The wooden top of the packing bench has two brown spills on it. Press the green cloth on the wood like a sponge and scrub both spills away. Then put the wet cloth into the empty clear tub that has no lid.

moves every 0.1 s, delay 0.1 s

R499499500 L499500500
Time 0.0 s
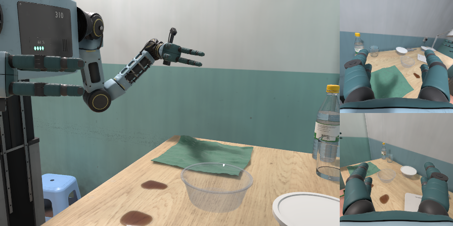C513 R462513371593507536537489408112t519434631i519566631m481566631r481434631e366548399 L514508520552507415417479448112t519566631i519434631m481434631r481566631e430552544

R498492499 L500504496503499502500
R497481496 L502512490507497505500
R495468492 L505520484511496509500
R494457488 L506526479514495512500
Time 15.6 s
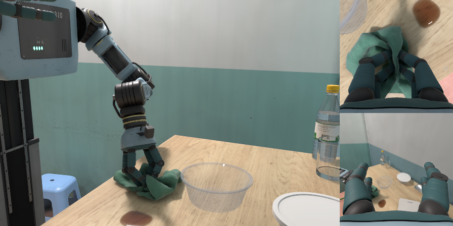C513 R458483362593507536536489408112t519434631i519566631m481566631r481434631e371537377 L487582424519592466412500453000t519503630i519488630m481491631r481508631e473535520

L536504522499496500500
L519504537
L500504543500498500500
L479504535
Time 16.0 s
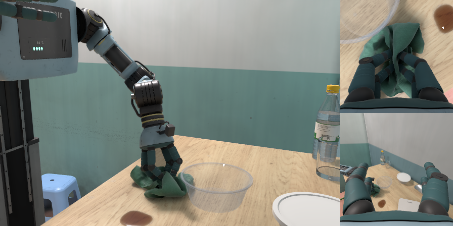C513 R458483362593507536537489408112t519434631i519566631m481566631r481434631e371537377 L497582431519592466413500450000t519503630i519488630m481491631r481508631e475534524

L465504521
R498499501 L460504499
L465504481
L481504466500502500500
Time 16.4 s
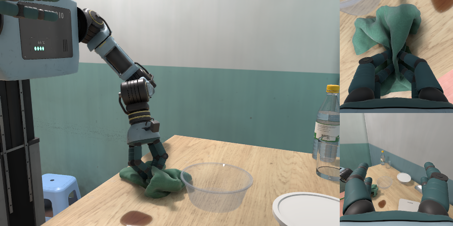C513 R458483363593507536537489408112t519434631i519566631m481566631r481434631e371537377 L487582436520592466414500450000t519503630i519488630m481491631r481508631e473536532

R500500499 L500503461499504500500e496500465
L520503468
L535503482
L540504503499498500500
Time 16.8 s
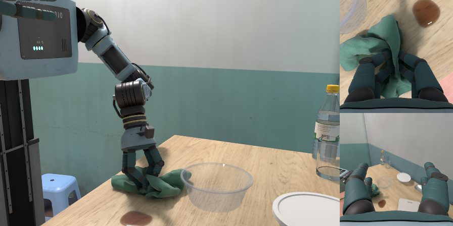C513 R458483362593507536536489408112t519434631i519566631m481566631r481434631e371537377 L487582424518592466412500453000t519503630i519488630m481491631r481508631e472536520

L535504523500496500500
L518504537
R500499503 L500504542
R499499503 L479504535
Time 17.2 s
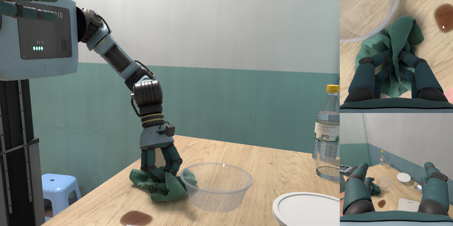C513 R458483362593507536537489408112t519434631i519566631m481566631r481434631e371537377 L497582431519592466413500450000t519503630i519488630m481491631r481508631e475533524

L465504521
L460504499e488511498
L463504480e488511479
L472504463499503500500e490507466
